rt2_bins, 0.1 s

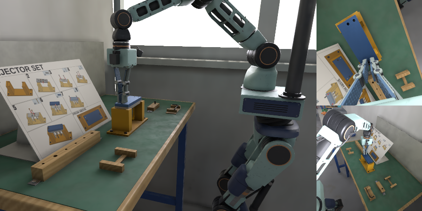R 525 341 137, 0 1 -100, -98 17 0, 8. Base. Camera 98 1122 346, 33 -91 -26, -94 -34 2

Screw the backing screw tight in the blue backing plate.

0 128 128 128 128 128 85 255 128 128 128
